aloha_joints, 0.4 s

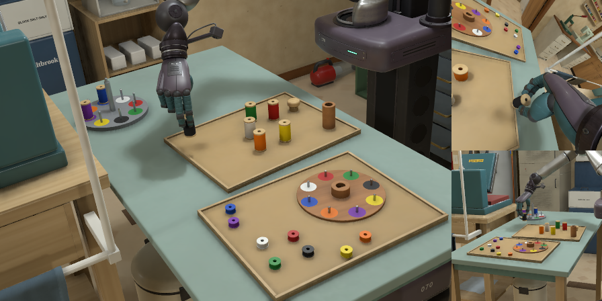R joints 41 57 49 89 -8 34 -68, 598 30 887, 0 0 -100, 49 87 0, 22, tips 15 28 124, 23 66 125, 6 64 126, -10 41 58, -22 40 53. Torso joints 675. Base. Camera 1058 1156 1501, -38 -77 -51, -87 49 -10
[0.712, 0.991, 0.860, 1.552, -0.131, 0.590, -1.180, 0.23, 0.015, 0.028, 0.124, 0.023, 0.066, 0.125, 0.006, 0.064, 0.126, -0.010, 0.041, 0.058, -0.022, 0.040, 0.053, 0.675, 0.000, 0.000, 0.000]

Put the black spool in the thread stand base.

[0.835, 1.006, 0.813, 1.406, -0.095, 0.657, -1.157, 0.07, 0.016, 0.040, 0.121, 0.023, 0.061, 0.124, 0.006, 0.058, 0.123, -0.010, 0.041, 0.057, -0.021, 0.040, 0.052, 0.675, 0.000, 0.000, 0.000]
